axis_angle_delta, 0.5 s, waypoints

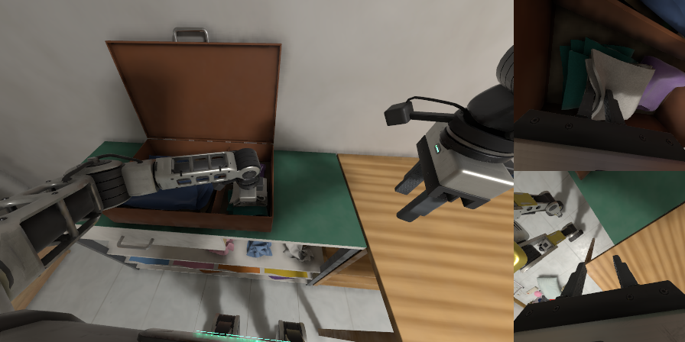R 299 -234 315, 0 0 -100, 93 -36 0, 49. L 451 62 63, 20 2 -98, 97 10 20, 19. Base. Head 5 48. Camera 118 7 568, 67 6 -74, 9 -100 0

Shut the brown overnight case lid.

left position: -4.6 -0.2 -0.2; rotation: -0.11 0.99 -0.04 19.6; gripper: 3.0
base: 0.0 0.0 0.0
